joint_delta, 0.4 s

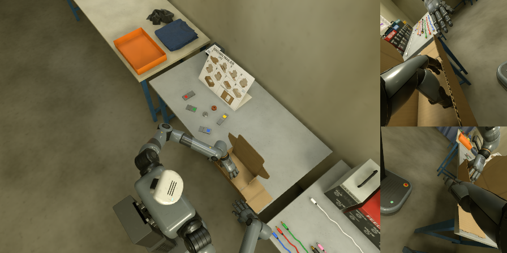R joints -15 63 -9 124 85 -64 -59, 372 -276 837, 0 -1 -100, 18 98 -1, 28, tips 58 103 74, 33 142 97, 6 153 102, -22 145 97. L joints 40 43 -62 104 73 -50 -30, 488 12 825, 0 -1 -100, -8 100 -1, 83, tips 17 3 124, 28 -96 125, 6 -97 125, -17 -97 121. Torso joints 699. Base. Camera 24 -288 2438, 26 39 -88, 80 -59 -3

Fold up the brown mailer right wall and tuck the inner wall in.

R482504508512499505499500t501500500i500500500m500500500r500499500 L484518491547489496497501t500500500i500501500m500500500r500500500 B500500500
